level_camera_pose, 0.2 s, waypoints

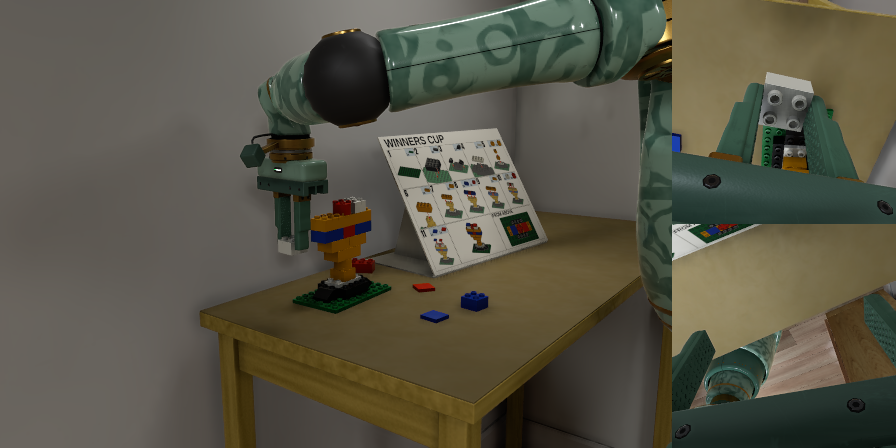R 535 -54 1380, 0 100 0, 81 0 58, 110. L -69 200 896, -1 100 0, -68 -1 74, 30. Base. Camera 1134, 0 19 98, 100 2 0
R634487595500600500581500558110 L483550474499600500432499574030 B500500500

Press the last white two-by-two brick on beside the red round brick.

L484545477499600500431499572000
